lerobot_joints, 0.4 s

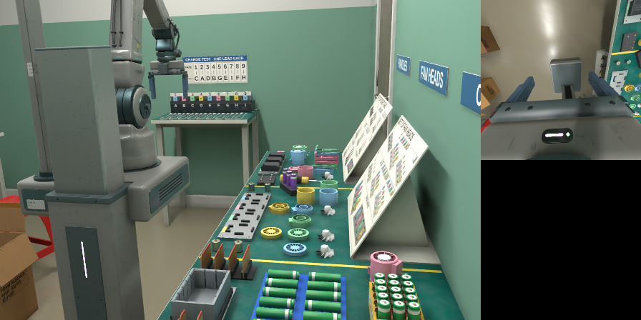R joints 0 11 7 113 -2 57 8, 478 46 1115, 0 0 -100, 0 -100 0, 110. Torso joints 583. Base. Camera -1062 -593 1285, 94 24 -24, 24 -97 -4
{"j1.pos": 0.2, "j2.pos": 10.8, "j3.pos": 7.2, "j4.pos": 112.7, "j5.pos": -1.7, "j6.pos": 56.6, "j7.pos": 7.8, "grip.pos": 100, "t1.pos": 582.8, "forward.pos": 0.0, "left.pos": 0.0, "turn_left.pos": 0.0}

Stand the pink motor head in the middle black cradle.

{"j1.pos": 0.4, "j2.pos": 10.9, "j3.pos": 7.1, "j4.pos": 112.7, "j5.pos": -1.6, "j6.pos": 56.5, "j7.pos": 7.5, "grip.pos": 100, "t1.pos": 582.8, "forward.pos": -0.5, "left.pos": 0.0, "turn_left.pos": -9.4}
